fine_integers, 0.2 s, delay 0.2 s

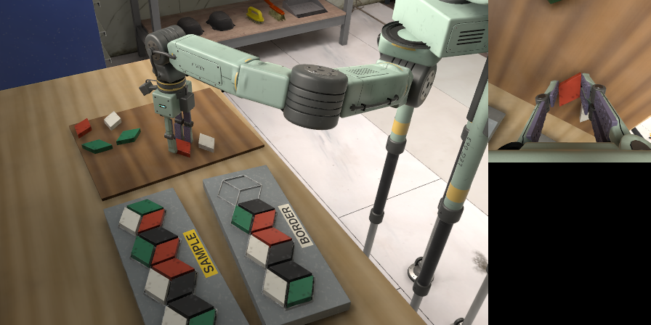R 732 -97 34, 0 0 -100, -64 -77 0, 37. Camera 785 835 712, -17 -76 -63, -97 23 0
73179,-9655,3420,29518,-10682,-1,3692

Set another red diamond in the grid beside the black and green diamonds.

72757,-8932,6774,29028,-11944,7,0
